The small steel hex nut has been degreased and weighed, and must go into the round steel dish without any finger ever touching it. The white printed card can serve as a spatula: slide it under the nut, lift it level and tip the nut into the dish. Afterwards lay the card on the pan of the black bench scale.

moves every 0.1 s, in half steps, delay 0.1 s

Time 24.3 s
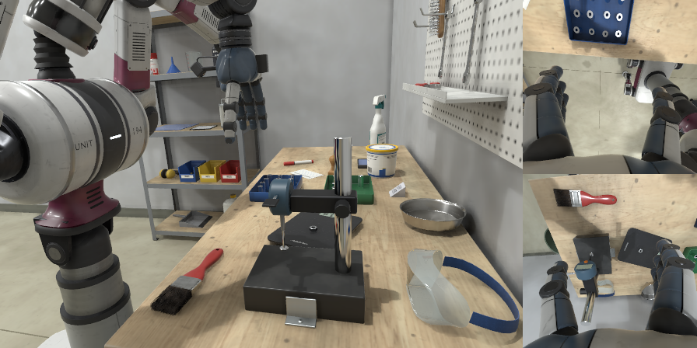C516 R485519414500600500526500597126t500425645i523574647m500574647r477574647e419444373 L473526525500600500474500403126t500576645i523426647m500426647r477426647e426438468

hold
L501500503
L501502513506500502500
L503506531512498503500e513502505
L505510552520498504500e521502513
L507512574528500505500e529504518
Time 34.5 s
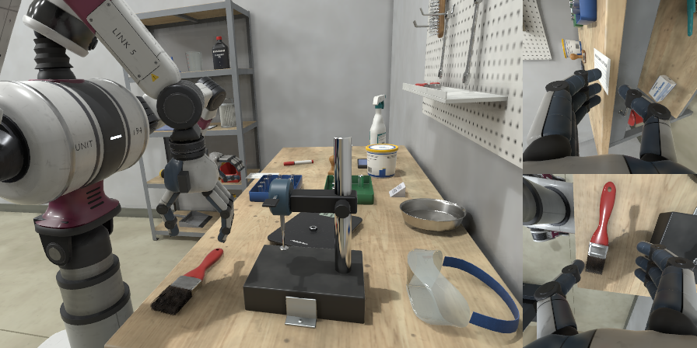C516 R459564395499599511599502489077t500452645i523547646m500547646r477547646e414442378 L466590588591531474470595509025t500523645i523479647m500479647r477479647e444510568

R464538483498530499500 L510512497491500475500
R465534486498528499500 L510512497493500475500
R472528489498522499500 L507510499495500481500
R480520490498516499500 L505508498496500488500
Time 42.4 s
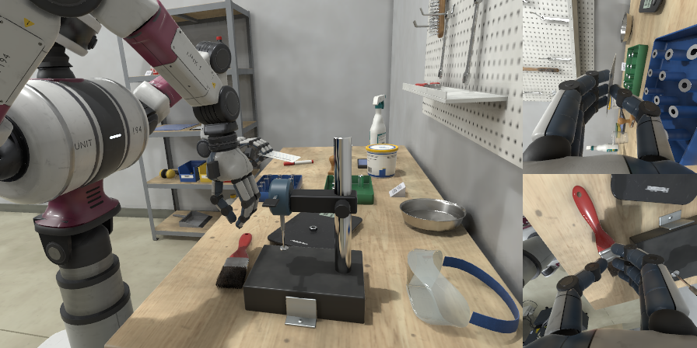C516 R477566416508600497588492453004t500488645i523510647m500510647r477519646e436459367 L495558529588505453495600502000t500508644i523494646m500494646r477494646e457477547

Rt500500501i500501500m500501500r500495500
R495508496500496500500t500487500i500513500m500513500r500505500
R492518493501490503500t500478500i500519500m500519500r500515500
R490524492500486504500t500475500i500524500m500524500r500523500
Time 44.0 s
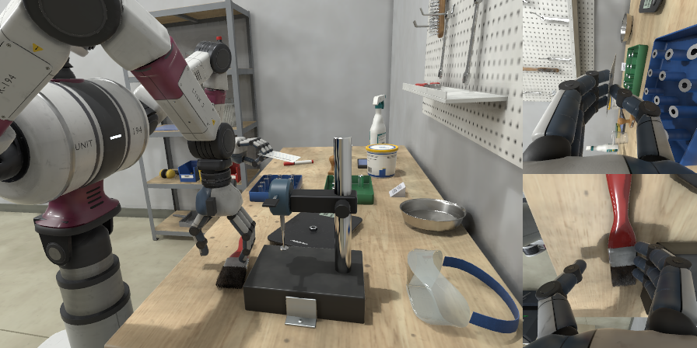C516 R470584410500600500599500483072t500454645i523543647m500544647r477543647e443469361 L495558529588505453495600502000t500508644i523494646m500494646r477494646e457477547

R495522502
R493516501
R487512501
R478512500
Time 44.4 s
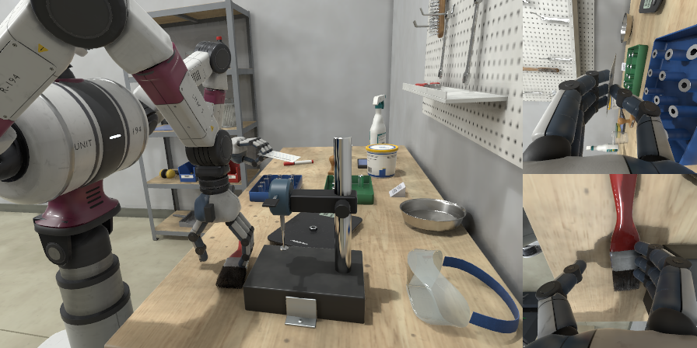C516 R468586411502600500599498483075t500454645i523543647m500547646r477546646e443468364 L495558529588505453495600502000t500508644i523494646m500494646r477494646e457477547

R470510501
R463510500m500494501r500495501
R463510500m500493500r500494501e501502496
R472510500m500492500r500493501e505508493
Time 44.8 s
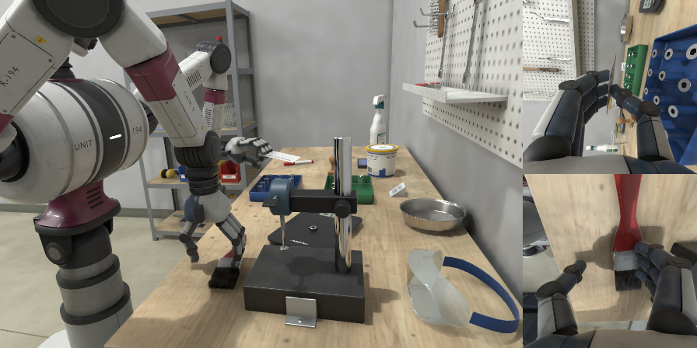C516 R463586411503600500599497483077t500454645i523544647m500549646r477549646e442466366 L495558529588505453495600502000t500508644i523494646m500494646r477494646e457477547

R481510499m500491500r500492501e505508493
R486510499r500491501
Rm500492501r500490501
R494510500r500490501
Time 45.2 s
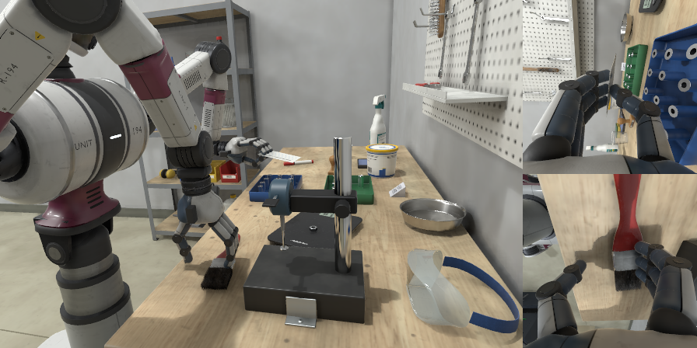C516 R460586411503600499599497483073t500454645i523544647m500545646r477548646e441465366 L495558529588505453495600502000t500508644i523494646m500494646r477494646e457477547

Rr500490501
Rr500490501
R496504500r500490501
R496496500r500489501
R505488498504500506500r500491500
R518484492507498503500m500502500r500496500
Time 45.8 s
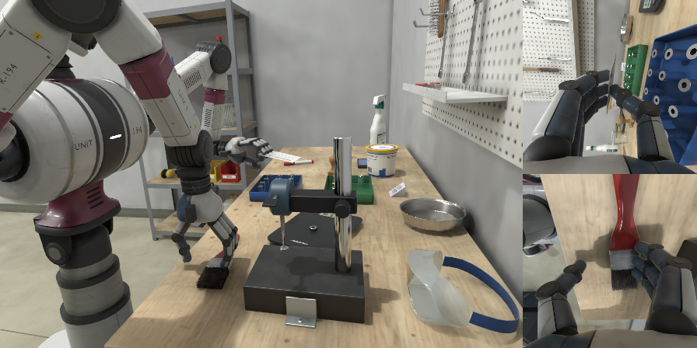C516 R460585411501600500599499483068t500454645i523544647m500539647r477538647e440465364 L495558529588505453495600502000t500508644i523494646m500494646r477494646e457477547

R529488486508498501500m500504500r500505500
R536494486509498499500m500505500r500507500
R528510490507498499500
R516526493504498500500r500504500
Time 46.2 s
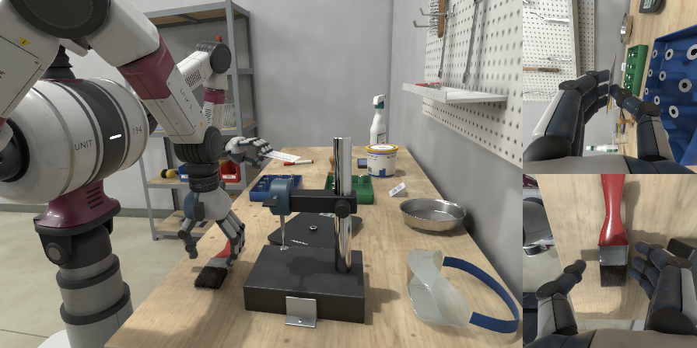C516 R466583408501600506599500485071t500454645i523544647m500543647r477541647e441468356 L495558529588505453495600502000t500508644i523494646m500494646r477494646e457477547

R507530499r500502500
R504524501e513516505 Li500513494m500516492
R500514500
hold
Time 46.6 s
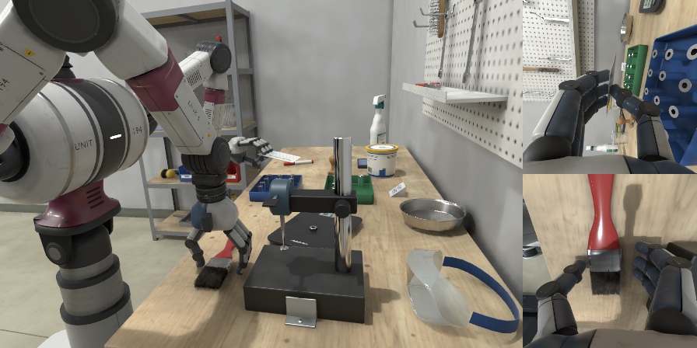C516 R468588408501600507599500486072t500454645i523544647m500544647r477543647e443471356 L495558529588505453495600502000t500508644i523494646m500494646r477494646e457477547

Rr500501500
Rr500501499
Rt500501500i500499500m500499500r500499499
Rt500504500i500495500m500496500r500496500
Rr500495500
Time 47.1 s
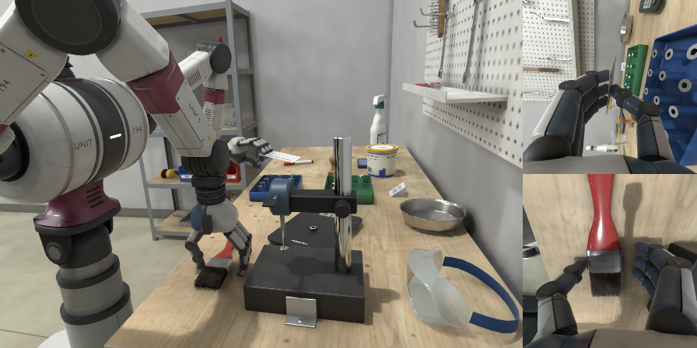C516 R468589408501600507599500486072t500454645i523544647m500544647r477543646e444471357 L495558529588505453495600502000t500508644i523494646m500494646r477494646e457477547

Rt500504500i500495500m500495500r500495500
Rt500504500i500495500m500495500r500495500
Rt500505500i500495500m500495500r500495500
Ri500495500m500495500r500495500
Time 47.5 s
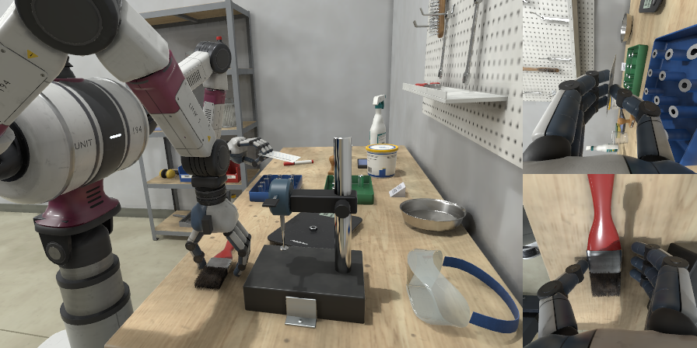C516 R468589408501600507599500486063t500458645i523538647m500539647r477538647e444471357 L495558529588505453495600502000t500508644i523494646m500494646r477494646e457477547

Rt500505500i500495500m500495500r500495500
Rt500505500i500495500m500494500r500495500
Rt500505500i500494500m500494500r500495500
Rt500505500i500494500m500494500r500495500
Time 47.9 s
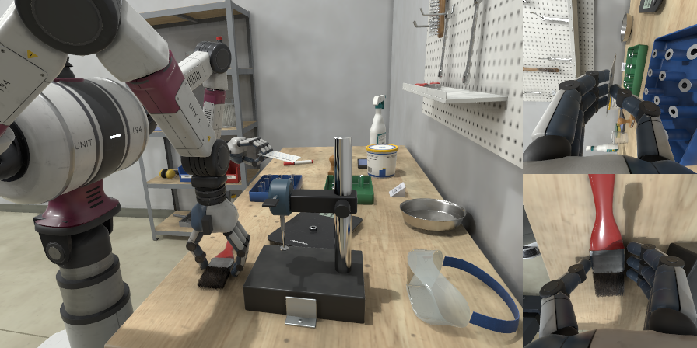C516 R468589408501600507599500486053t500463645i523533647m500533647r477533647e444471357 L495558529588505453495600502000t500508644i523494646m500494646r477494646e457477547

Rt500501500i500499500m500494500r500495500
Rm500499500r500495500
Rt500504499i500497499m500498499r500499500
Rt500515497i500492498m500493498r500495499
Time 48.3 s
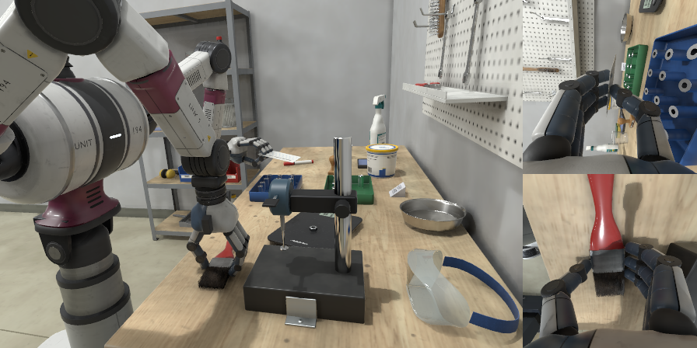C516 R468589408501600507599500486047t500464645i523530647m500529647r477529647e443471357 L495558529588505453495600502000t500508644i523494646m500494646r477494646e457477547

Rt500525493i500487497m500487497r500490497
Rt500530490i500485496m500485496r500486496
Rt500528491
Rt500528491i500484496m500484496r500486496
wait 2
Re502508494
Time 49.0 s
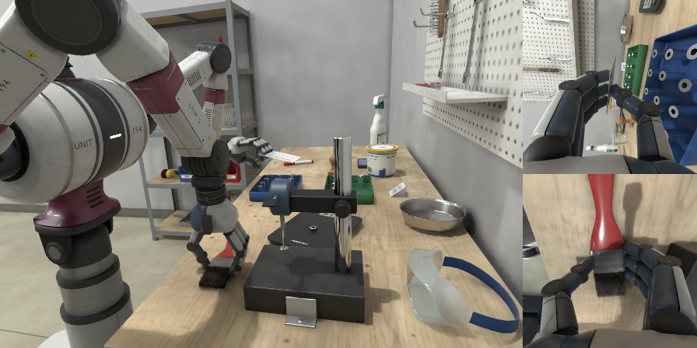C516 R468589408501600507599500486045t500466645i523529647m500529647r477528647e444471357 L495558529588505453495600502000t500508644i523494646m500494646r477494646e457477547

Re505520472
Re508536454
Re509546450
R500490500e503534456 Lt500480489
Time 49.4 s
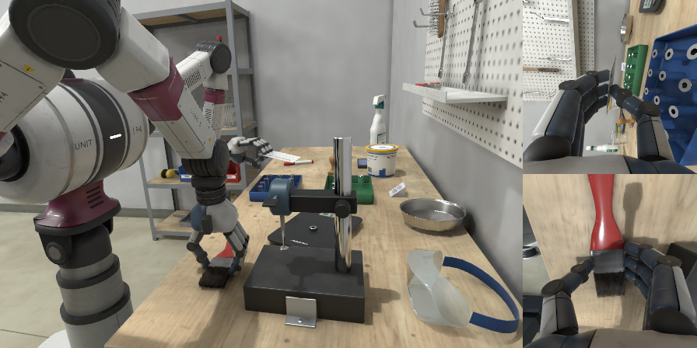C516 R468589408501600507599500486045t500466645i523529647m500529647r477528647e444475351 L495558529588505453495600502000t500508644i523494646m500494646r477494646e457477547

R500468500e490504470
R504442501e480478481
R509420506498502499500e475466488
R525422519496508499500 L503502488
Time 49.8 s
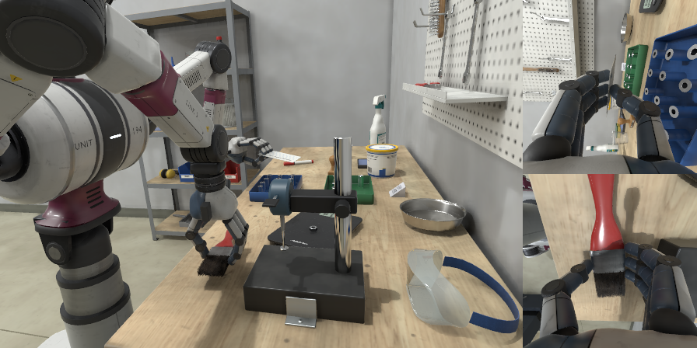C516 R468578408502600507599499485045t500466645i523529647m500529647r477528646e441475344 L495558529588505453495600502000t500508644i523494646m500494646r477494646e457477547

R549444534494512498500 L508502469
R570464547493516497500 L517506446500502500500
R577476550491520496500e528506571 L526508424499506497500
R582482543491522494500 L527508412499506497500
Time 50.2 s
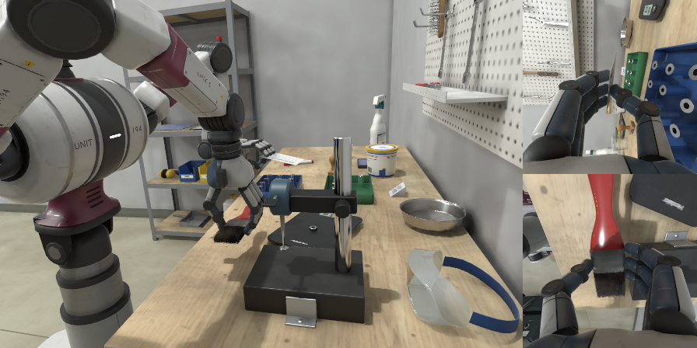C516 R479569416504600502597497475045t500466645i523529647m500529647r477528646e443472351 L498559520588505452496600502000t500508644i523494646m500494646r477494646e458477546

R588488533490522494500 L525506409499506497500
R594492518490522494500 L526506407499508497500
R594494507490522492500e523530555 L528508408498508499500
R597496500490524492500e523538555 L528508408500506500500
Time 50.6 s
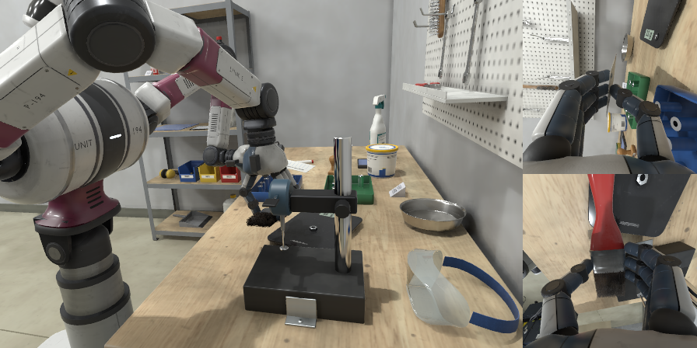C516 R501566422507599492591491459045t500466645i523529647m500529647r477528646e450478369 L505560498585502448499600501000t500508644i523494646m500494646r477494646e462482545

R598496496488524491500e523544561 L526508407501506498500
R585498497490520494500e522550554 L517512408499506497500
R563498499491514494500e517542543 L507516408498506499500
R538500498495510496500 L489520408e542550471
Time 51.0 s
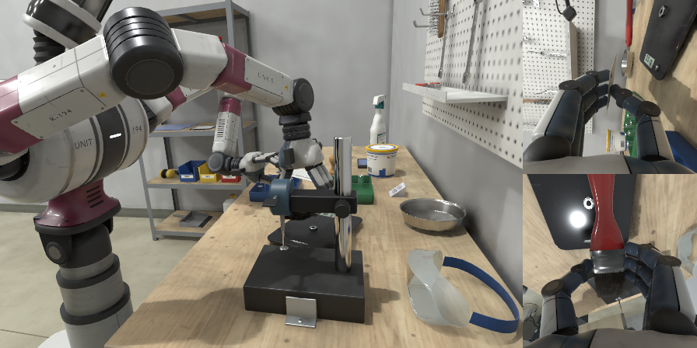C516 R517565421508599485584485447045t500466645i523529647m500529647r477528646e453486379 L509562481584500446500600500000t500508644i523494646m500494646r477494646e468487542

R519498497 L475524411499502502500
R504500500 L465528415499502504500
L460530415499502504500
L461530415
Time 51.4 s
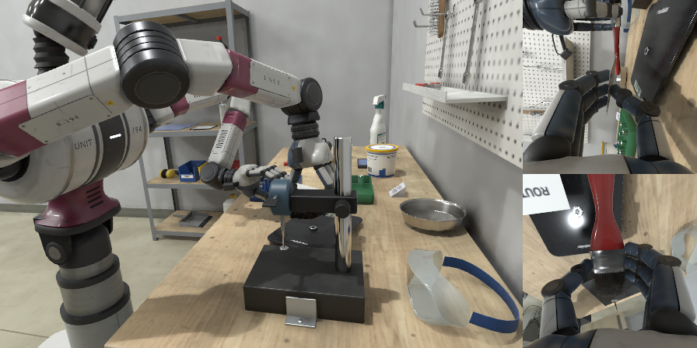C516 R520565421509598483582483445045t500466645i523529647m500529647r477528646e455490383 L503567462583501445498600499000t500508644i523494646m500494646r477494646e477500534

R501500498501500498500 L460530417499500504500m500517491
L464526428
L473520444e517554453
L483512467497502501500e506538481
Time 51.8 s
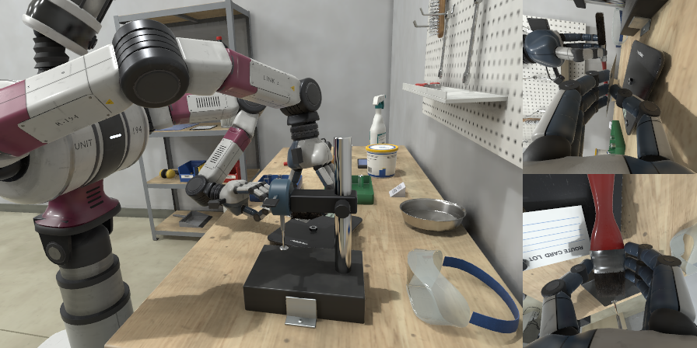C516 R521565421510598484582483445045t500466645i523529647m500529647r477528646e454489382 L496573445584502445496600498000t500508644i523494646m500494646r477494646e486515519

Le500516496
L499500497500500500500
hold
hold
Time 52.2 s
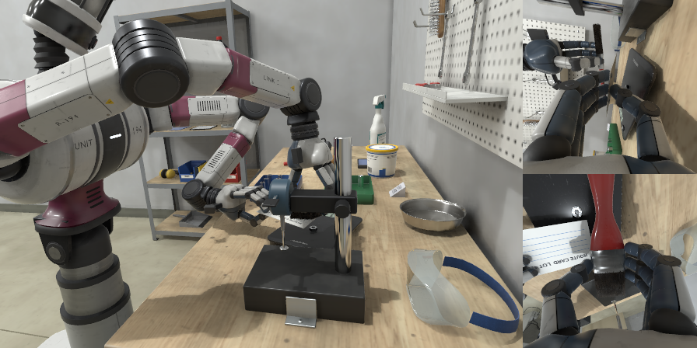C516 R521565421510598484582483445045t500466645i523529647m500529647r477528646e454489382 L494574442584502445496600498000t500508644i523494646m500494646r477494646e487520516

L496512494505502509500
L490524487512502518500
L490530487515502521500
L496530494513502520500
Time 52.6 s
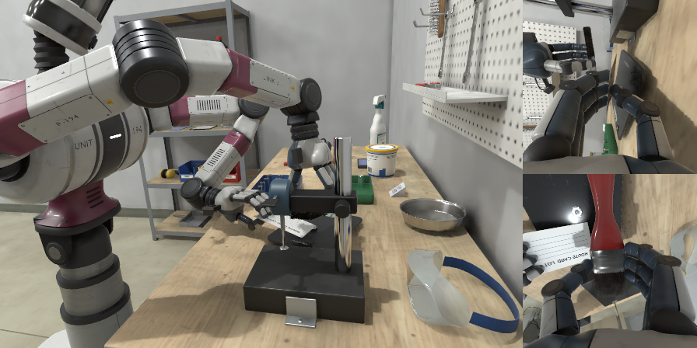C516 R521565421510598484582483445045t500466645i523529647m500529647r477528646e454489382 L493578441582512445488599503000t500508644i523494646m500494646r477494646e487519515

L504518506507500514500
L512506518
L519500529
L525500536
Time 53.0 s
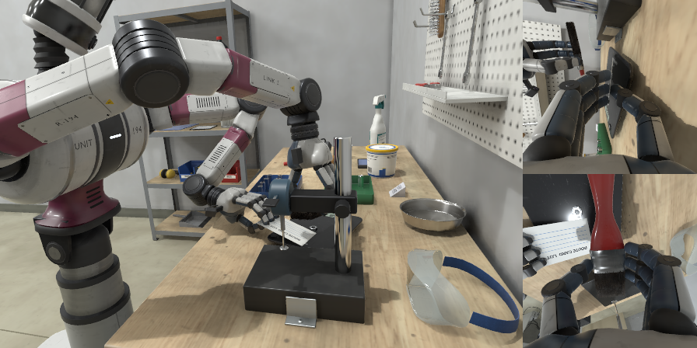C516 R521565421510598484582483445045t500466645i523529647m500529647r477528646e455489382 L494581443581520445481598508000t500508644i523494646m500494646r477494646e487516516

L526500538e482478545
L526500538e482476545
L524500537502500501500e482476540
L525500536
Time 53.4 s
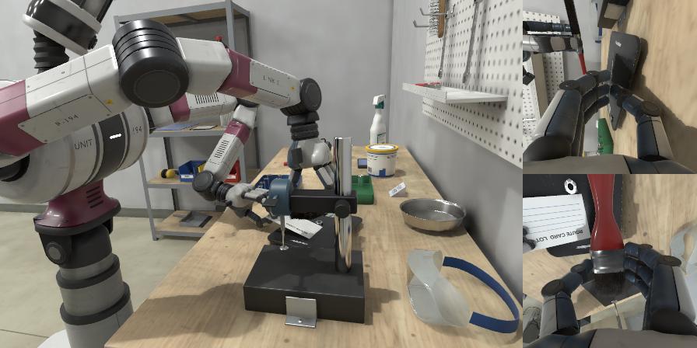C516 R521565421510598484582483445045t500466645i523529647m500529647r477528646e454489382 L500581451581521445481598508000t500508644i523494646m500494646r477494646e484511525

L522500530
L516500524
L509500516
L503500510
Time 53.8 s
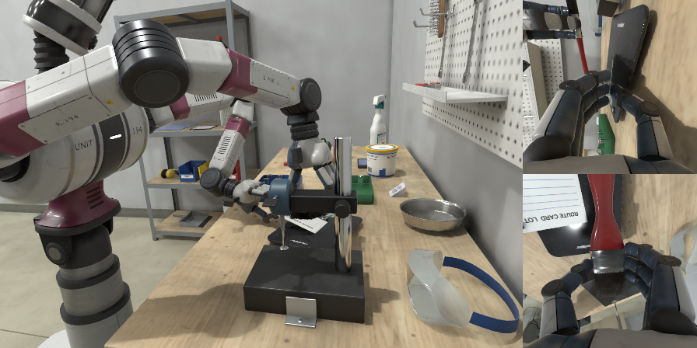C516 R521565421510598484582483445045t500466645i523529647m500529647r477528646e455489382 L504581457581521445480598508000t500508644i523494646m500494646r477494646e480507531

L485496511497498497500
L468494515494498493500
Re503514493 L474496511496500494500
Re510526480
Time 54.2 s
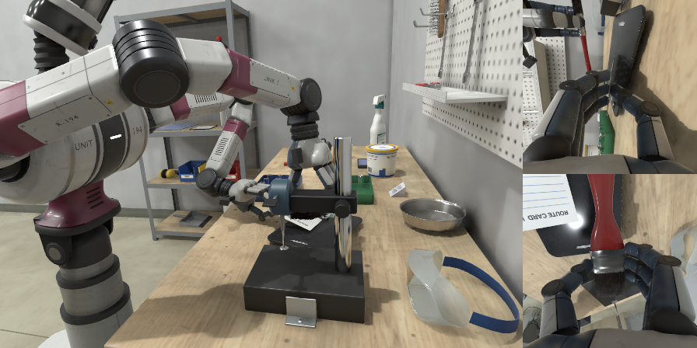C516 R521565421510598484582483445045t500466645i523529647m500529647r477528646e455489382 L500580460582518445483598506000t500508644i523494646m500494646r477494646e479508534

Re515538474
R503500499500500500500e512536481 L500502500
R502504505e508524497 L492500514498500499500
R503506510e502512505 L489496528497500497500
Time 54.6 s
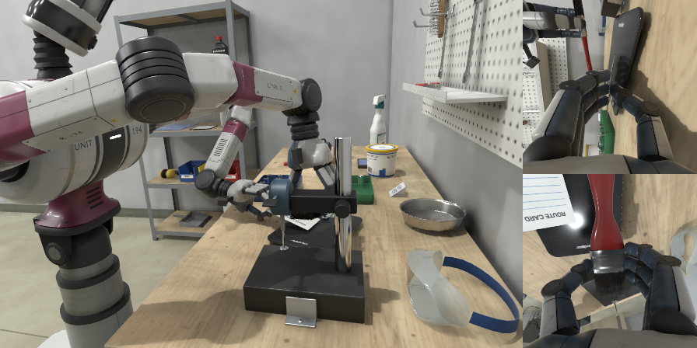C516 R521566421510598483582483445045t500466645i523529647m500529647r477528646e457496378 L499580461582516445484599506000t500508644i523494646m500494646r477494646e479509535

R501512513 L500498537499500497500
R502516516 L516500541502500501500
R502520516 L524502542
R501520513498500499500e504524510 L524500542501500503500
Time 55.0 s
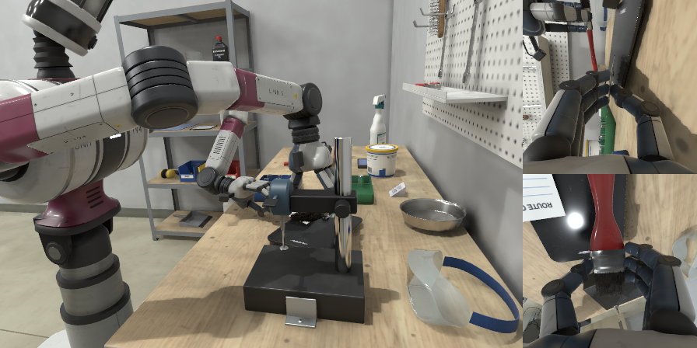C516 R521568424509598483582483445045t500466645i523529647m500529647r477528646e457498381 L500580468582516445484599506000t500508644i523494646m500494646r477494646e475507540

R500522506e506526502 L517500528501500503500
R497524503e505522498 L506500511
R499520502
R499514502
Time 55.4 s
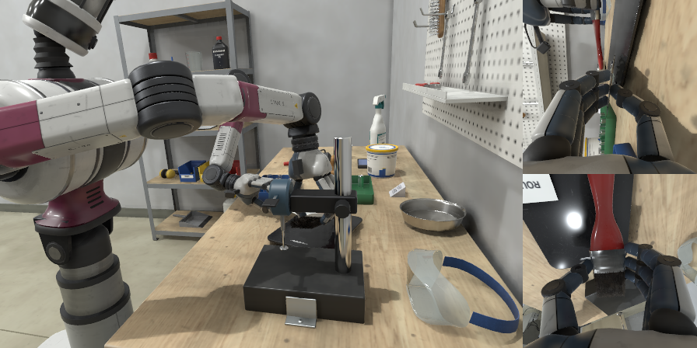C516 R521573425510598482582482445045t500466645i523529647m500529647r477528646e458503382 L503580473581517445483598506000t500508644i523494646m500494646r477494646e472502543

hold
R498502499
hold
hold
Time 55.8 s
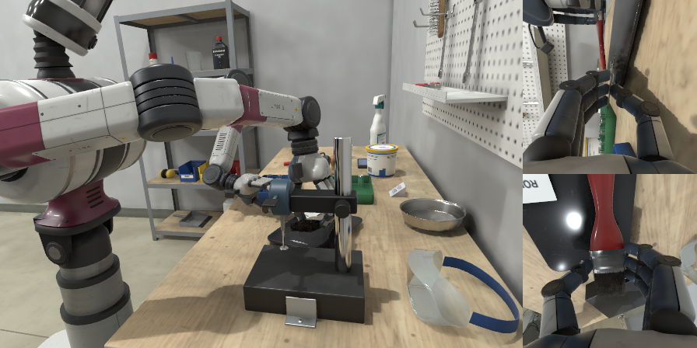C516 R521575425510598483582482445045t500466645i523529647m500529647r477528646e458504382 L503580473582517445483598506000t500508644i523494646m500494646r477494646e472503543

R504512501502498501500 L500502500503500503500
R508524501m500483495r500485495e505526504 L502502501505500509500
R506528502e505530504 L503502499507500509500
R502526501e503524499 L502502501507498509500
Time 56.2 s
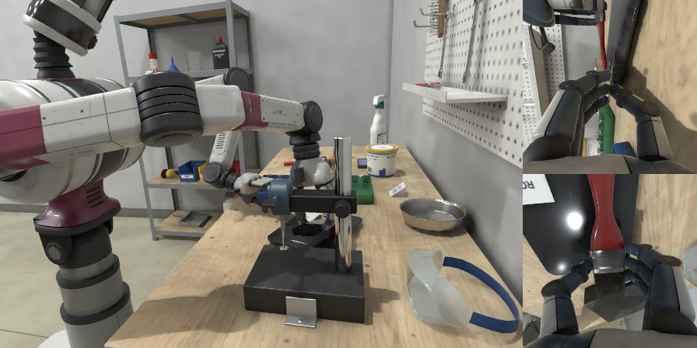C516 R522579426509598483582483446045t500466645i523529647m500529647r477528646e459508382 L503581473581523446479597509000t500508644i523494646m500494646r477494646e472499542

R497524501e504520500 L502504501505498509500
R497520501 L503504499505500509500
R494512504 L509502495
R489504506 L517500490501500503500
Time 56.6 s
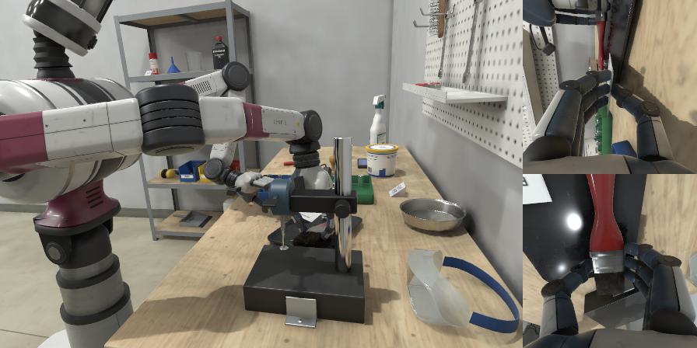C516 R522582426510598484582483445045t500466645i523529646m500529647r477528646e459511382 L504581473580528447474596513000t500508644i523494646m500494646r477494646e472497541

R486500509499500502500 L520500488
R486502507 L515500489
R489502506 L512500492
R491500505 L511500494
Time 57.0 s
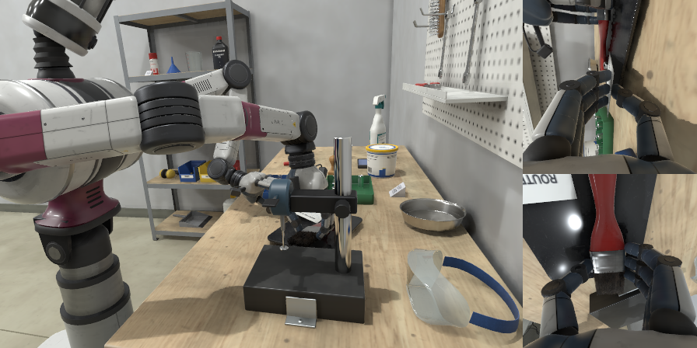C516 R519582427510598484582483445045t500466645i523530646m500529647r477528646e459510381 L507581470580529447474596513000t500508644i523495646m500494646r477494646e473496539

R493498508 L511500494
R493498508 L512500492
R491496507 L514502493
R491494507 L514502493
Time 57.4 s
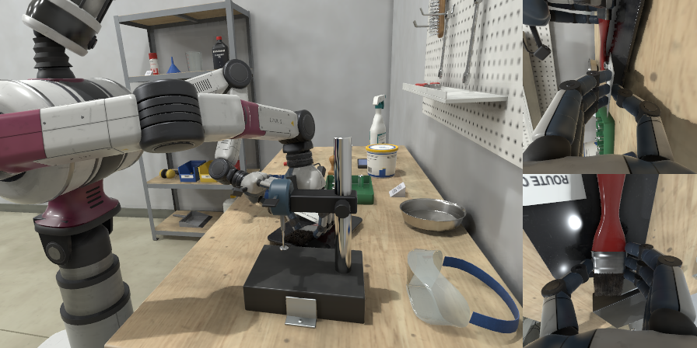C516 R518582428510598484581483444045t500467645i523530647m500530647r477527645e459509381 L509581469580529447474596513000t500508644i523495645m500494646r477493646e474495537

R491494507t500526492i500482496r500487497 L512500492
R489496511 L512500492
R487498510 L514502493
R491496505 L509502493
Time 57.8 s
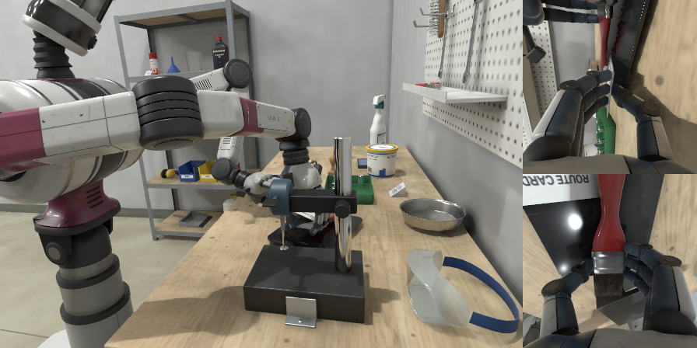C516 R516581430509598484581483445045t500467645i523530647m500530647r477527646e459508381 L511581468580529447474596513000t500508644i523495646m500494646r477493646e475495536

R491494505 L506500496
R491492507 L505500498
R491478505
R494462504 L501500498
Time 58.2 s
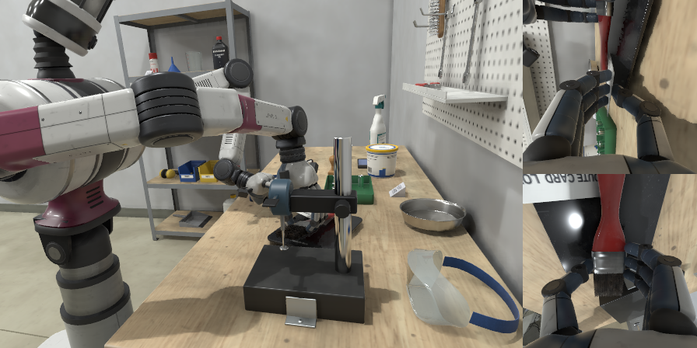C516 R514578431509598484582483445045t500467645i523529647m500530647r477527646e459506380 L512582467580529447474596513000t500508644i523495646m500494646r477493646e475495535

R497448501e497478497
R497448501 L500500500
R500466500
hold
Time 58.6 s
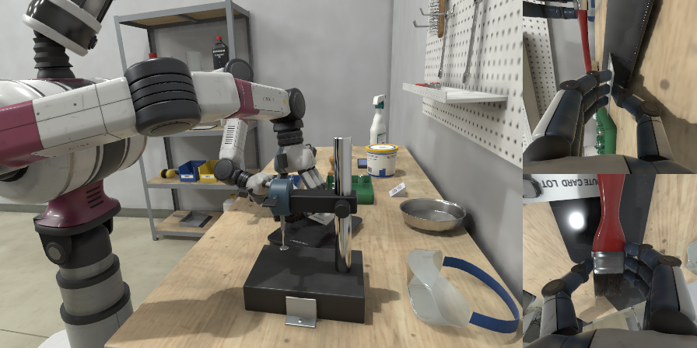C516 R513569431509598484582483445045t500467645i523529647m500530647r477527646e458501380 L512581467580529447474596513000t500508644i523495646m500494646r477493646e475495535

hold
hold
R484496485 Li500510495
R466490471
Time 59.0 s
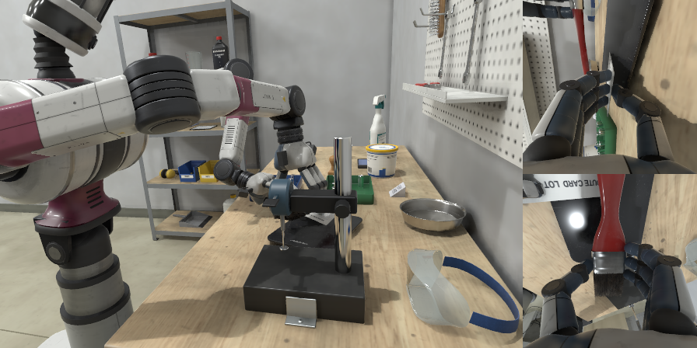C516 R513569431509598484582483445045t500467645i523529647m500530647r477527646e458501380 L512581467580529447474596512000t500508644i523495646m500494646r477493646e475495535

R449488456
R435490448502498501500e487474413
R426496447505494504500e484486405 L500500500496500494500
R424506448509490506500 L500500500492500488500
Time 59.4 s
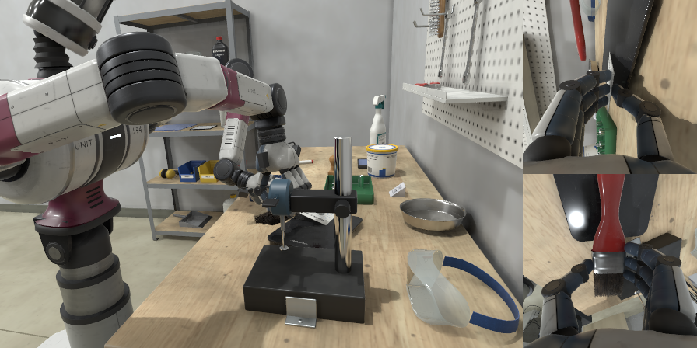C516 R501566422510598485583483446045t500467645i523529647m500530647r477527646e456495366 L512581467580528447474596512000t500508644i523495646m500494646r477493646e475495535

R423512450509488506500 L502498501489500485500
R420512451509488506500 L503494499488500482500
R420514453509488506500e471508417 L501486498488500482500
R420516453510486506500 L501478498490500483500
